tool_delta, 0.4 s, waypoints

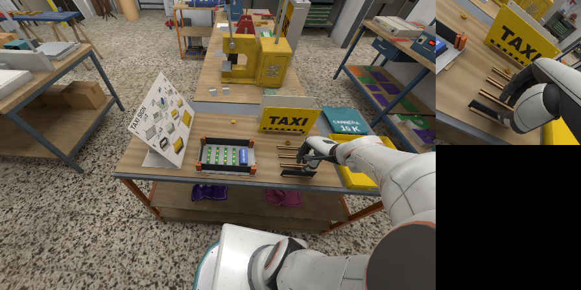R 361 597 381, -1 100 0, 12 0 99, 18, tips 21 47 176, 34 86 178, 9 86 178, -14 57 94, -30 55 85. Base. Head 11 51. Camera 708, 0 78 63, 100 0 0

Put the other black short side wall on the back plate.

R495499551501499495499t500500500r500500500l500500500 B500500500
